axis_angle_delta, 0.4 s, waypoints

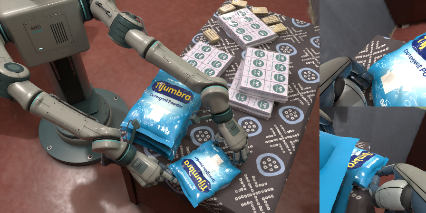R 722 170 -8, 1 50 -87, 97 22 14, 0, tips 32 78 94, 27 109 116, 5 29 74, -8 26 68, -19 29 64. L 766 367 16, 6 -8 -100, -96 -28 -3, 60, tips 8 -10 121, 19 -85 122, 4 -85 123, -12 -83 119, -28 -84 106. Camera 1057 3 822, -55 26 -79, 44 90 -1

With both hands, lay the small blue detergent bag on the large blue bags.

right position: -0.2 1.1 0.7; rotation: -0.77 0.39 0.50 0.5; thumb: 0.1 0.0 0.1; index: 0.4 0.1 -0.1; middle: 0.0 0.0 0.0; ring: 0.0 0.0 0.0; little: 0.1 0.0 0.0
left position: 0.3 -1.2 0.4; rotation: -0.96 -0.26 -0.08 7.1; gripper: 3.3; thumb: 0.7 -1.0 0.0; index: 0.2 1.0 0.0; middle: 0.0 0.5 -0.1; ring: 0.0 0.6 0.0; little: 0.0 0.6 0.1
